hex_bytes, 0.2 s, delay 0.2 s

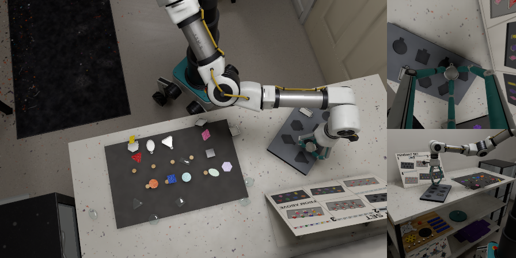R 434 1184 310, 0 100 0, -65 0 -76, 35, tips 0 -24 199, 21 12 199, -21 12 199. Base. Camera 1242, -1 95 31, 100 1 0

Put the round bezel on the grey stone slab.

7295E38157E37FF980E1F80080080080480480D80E80A7FE800800800
